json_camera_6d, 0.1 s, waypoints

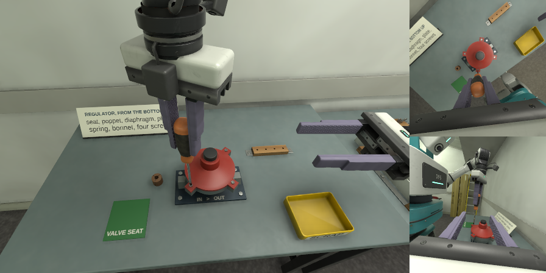R 201 12 335, -100 0 0, 0 -72 70, 71. L -35 12 324, 0 69 72, 90 31 -30, 29. Base. Head 0 46. Camera 488, 0 -70 -72
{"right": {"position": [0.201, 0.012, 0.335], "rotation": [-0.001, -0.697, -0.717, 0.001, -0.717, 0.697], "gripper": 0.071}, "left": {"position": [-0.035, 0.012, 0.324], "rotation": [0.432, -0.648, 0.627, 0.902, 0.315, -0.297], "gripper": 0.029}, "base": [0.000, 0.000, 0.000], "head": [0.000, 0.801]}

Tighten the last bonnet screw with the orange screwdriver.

{"right": {"position": [0.201, 0.012, 0.335], "rotation": [-0.014, -0.694, -0.719, -0.006, -0.719, 0.695], "gripper": 0.071}, "left": {"position": [-0.035, 0.013, 0.327], "rotation": [0.925, -0.271, 0.268, 0.381, 0.665, -0.643], "gripper": 0.000}, "base": [0.000, 0.000, -0.001], "head": [-0.003, 0.800]}
